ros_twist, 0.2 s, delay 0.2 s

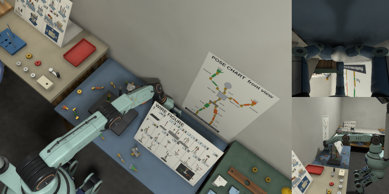R 663 -300 677, 8 -66 -74, 91 -26 33, 30, tips 0 -25 132, 18 11 131, -21 11 132. Base. Camera -33 -398 2192, 41 18 -89, 57 -82 9

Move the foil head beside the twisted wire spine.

twist: {linear: {x: -0.001, y: 0.001, z: 0.012}, angular: {x: 0.00, y: 0.00, z: 0.00}}
gripper: {position: 0.015}
thumb: {thumb_x: 0.000, thumb_y: 0.000, thumb_z: 0.000}
index: {index_x: 0.000, index_y: 0.000, index_z: 0.000}
middle: {middle_x: 0.000, middle_y: 0.000, middle_z: 0.000}
cmd_vel: {linear: {x: 0.000, y: 0.000}, angular: {z: 0.00}}
